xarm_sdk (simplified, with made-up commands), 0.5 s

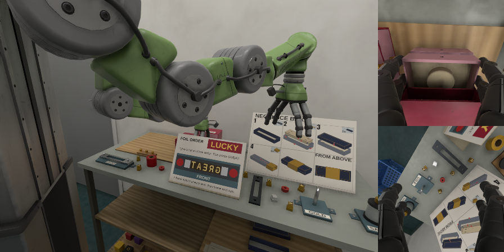R 635 36 279, 0 0 -100, 0 100 0, 126, tips 18 -74 147, 18 74 147, -18 74 147, -18 -74 147. L 473 430 74, 0 1 -100, -63 -77 0, 122, tips 18 70 147, 18 -68 147, -18 -69 147, -18 69 147. Base. Camera 142 -448 456, 27 92 -28, 96 -28 1
right.set_servo_cartesian([635.4, 36.2, 279.3, -179.9, -0.1, 180.0])
right.set_gripper_position(850)
right.move_thumb(18.4, -73.8, 146.7)
right.move_index(18.4, 73.6, 146.7)
right.move_middle(-18.4, 73.6, 146.7)
right.move_ring(-18.4, -73.6, 146.7)
left.set_servo_cartesian([472.5, 430.4, 74.1, -179.8, 0.3, -39.4])
left.set_gripper_position(824)
left.move_thumb(18.3, 69.9, 147.0)
left.move_index(18.4, -68.4, 146.8)
left.move_middle(-18.4, -68.9, 147.0)
left.move_ring(-18.4, 69.4, 146.6)
base.move(0.0, 0.0, 0.0)

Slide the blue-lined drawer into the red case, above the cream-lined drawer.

right.set_servo_cartesian([635.4, 36.2, 279.2, -179.9, 0.0, 180.0])
left.set_servo_cartesian([474.8, 429.2, 104.2, -179.9, 0.3, -38.2])
left.set_gripper_position(849)
left.move_thumb(18.3, 74.5, 147.0)
left.move_index(18.4, -73.4, 146.8)
left.move_middle(-18.4, -73.5, 147.0)
left.move_ring(-18.4, 73.3, 146.6)
